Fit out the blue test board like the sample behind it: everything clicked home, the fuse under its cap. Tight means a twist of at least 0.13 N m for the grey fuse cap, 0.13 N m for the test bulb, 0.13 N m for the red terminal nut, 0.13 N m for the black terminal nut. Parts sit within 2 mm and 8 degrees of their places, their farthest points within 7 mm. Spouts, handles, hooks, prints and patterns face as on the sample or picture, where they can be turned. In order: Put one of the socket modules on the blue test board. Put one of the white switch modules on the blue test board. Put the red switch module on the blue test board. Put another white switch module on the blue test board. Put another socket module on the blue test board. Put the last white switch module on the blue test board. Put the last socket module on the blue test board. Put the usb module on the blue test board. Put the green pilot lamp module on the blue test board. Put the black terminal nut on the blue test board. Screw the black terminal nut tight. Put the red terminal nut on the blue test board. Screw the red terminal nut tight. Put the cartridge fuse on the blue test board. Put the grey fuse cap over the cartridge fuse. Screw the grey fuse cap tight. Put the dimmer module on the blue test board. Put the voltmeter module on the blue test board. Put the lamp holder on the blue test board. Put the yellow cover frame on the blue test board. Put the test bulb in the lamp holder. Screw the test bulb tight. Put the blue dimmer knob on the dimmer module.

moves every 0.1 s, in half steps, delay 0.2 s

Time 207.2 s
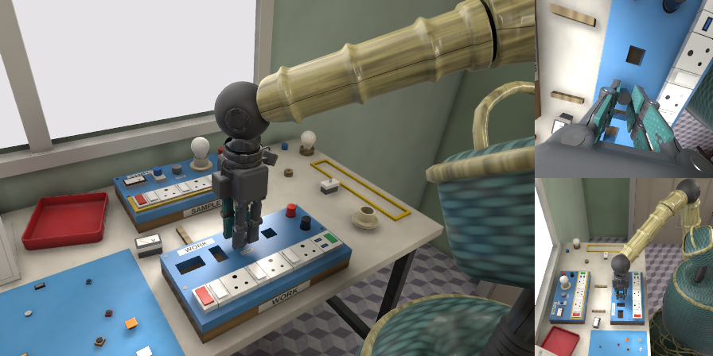C531 R492608380499600499555500416020e604509361

R500500500501498498510
hold
hold
hold
R498500499500476500500e509508533
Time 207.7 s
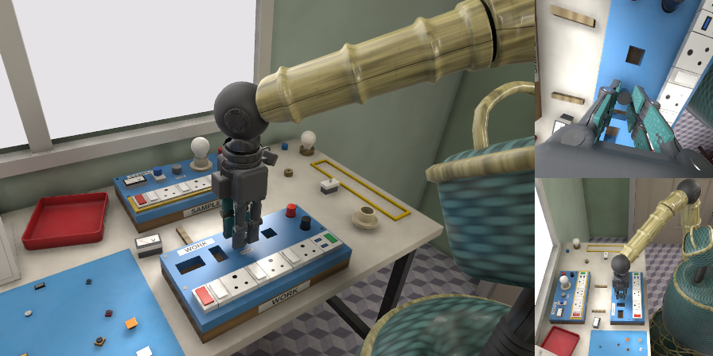C531 R492608380500600500555500416030e604509360

R498500499500432500500
R500500503498402499500e519532604
R500498500498392499500
R500500500500392500500e513544610
R500500500500392500500
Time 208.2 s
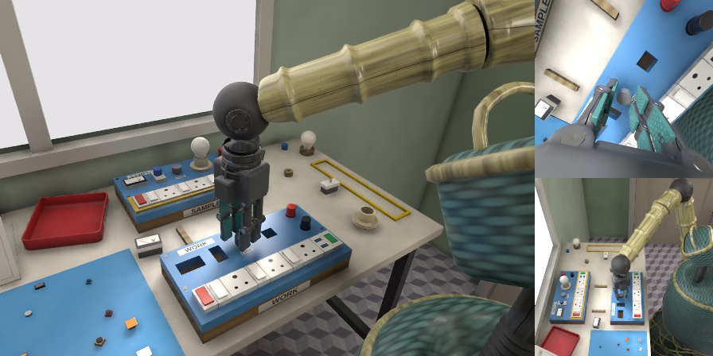C531 R492608380500600500585500447031e606513373

R500500500498392499500e502554602
R500500500498392499500
R500502500498390499500e495558590
R500500500498392499500e492562585
R500502500500392500500e488564580
